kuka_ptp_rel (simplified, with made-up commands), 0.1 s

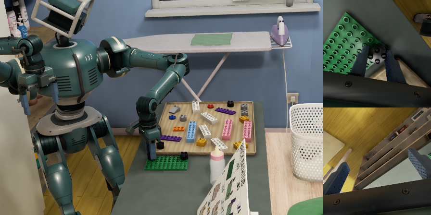R joints -31 139 50 93 130 -93 18, 432 -250 325, 1 0 -100, -35 94 -1, 110. L joints 89 31 -101 93 -91 79 -37, 482 123 27, 0 0 -100, -99 15 0, 30. Torso joints 368. Base. Camera 1961 -648 945, -80 45 -40, 52 85 -7

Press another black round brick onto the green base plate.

R: PTP_REL {A1 0.05, A2 -0.05, A3 -0.01, A4 0.08, A5 -0.01, A6 0.01, A7 0.02}
L: PTP_REL {A1 0.09, A2 0.04, A3 0.07, A4 0.10, A5 0.05, A6 0.11, A7 0.05}
L: GRIP(19.0)
